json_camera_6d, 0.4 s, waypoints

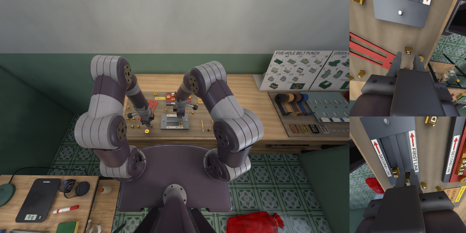R 36 -7 811, 0 46 89, 0 -89 46, 15. L -173 43 798, 0 47 88, -2 88 -47, 34. Base. Head 0 62. Camera 794, 0 -47 -88
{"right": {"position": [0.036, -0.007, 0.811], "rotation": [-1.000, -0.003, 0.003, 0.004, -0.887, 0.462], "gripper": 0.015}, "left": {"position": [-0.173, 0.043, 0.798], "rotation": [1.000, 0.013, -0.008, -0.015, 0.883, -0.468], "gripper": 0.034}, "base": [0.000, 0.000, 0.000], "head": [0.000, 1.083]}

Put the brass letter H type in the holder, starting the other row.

{"right": {"position": [0.038, -0.007, 0.811], "rotation": [-1.000, -0.003, 0.004, 0.004, -0.887, 0.462], "gripper": 0.009}, "left": {"position": [-0.173, 0.044, 0.798], "rotation": [1.000, 0.005, -0.016, -0.012, 0.884, -0.467], "gripper": 0.034}, "base": [0.000, 0.000, 0.000], "head": [0.001, 1.080]}
